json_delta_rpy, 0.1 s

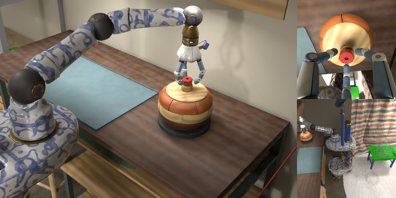R 618 -224 208, -1 0 -100, -61 -80 1, 51, tips 0 -34 146, 29 17 147, -29 17 146. Base. Camera -410 -944 918, 63 56 -54, 67 -74 1

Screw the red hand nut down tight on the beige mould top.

{"arm": {"rotation": {"roll": 0.0, "pitch": 0.0, "yaw": 12.3}}}
